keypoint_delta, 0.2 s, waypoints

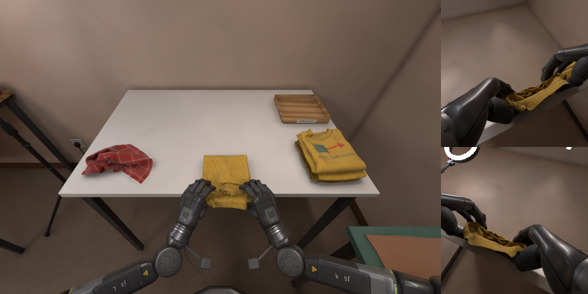R 76 553 322, -45 44 77, -8 -88 46, 5, tips 17 46 120, 21 66 124, 4 64 124, -13 74 121, -28 68 110. L -32 555 323, 45 45 78, -8 88 -46, 7, tips 16 -45 121, 21 -64 124, 4 -71 124, -13 -78 122, -28 -69 109. Base. Head 0 42. Camera 1348, 0 72 70, 100 0 0

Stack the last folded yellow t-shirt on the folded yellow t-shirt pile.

R500495502499495502500503498t499499501i500499500m500498500r500499500l500499500 L500494501501493504500506497t500499500i499504499m500500501r500501500l500501500 B500500500 E499500
